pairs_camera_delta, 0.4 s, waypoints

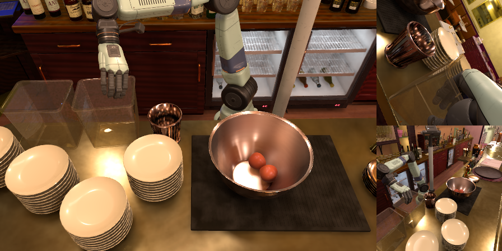R -213 -101 854, -18 84 52, 47 54 -70, 18, tips 16 31 124, 21 63 125, 4 63 125, -12 63 121, -28 65 109. Camera 675, -2 -68 -73

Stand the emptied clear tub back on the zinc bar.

position x=+0 y=-17 z=-18 grip=+25 thumb thumb_x=-1 thumb_y=-13 thumb_z=+1 index index_x=+0 index_y=+13 index_z=+1 middle middle_x=+0 middle_y=+13 middle_z=+1 ring ring_x=+0 ring_y=+14 ring_z=+0 little little_x=-1 little_y=+13 little_z=+0
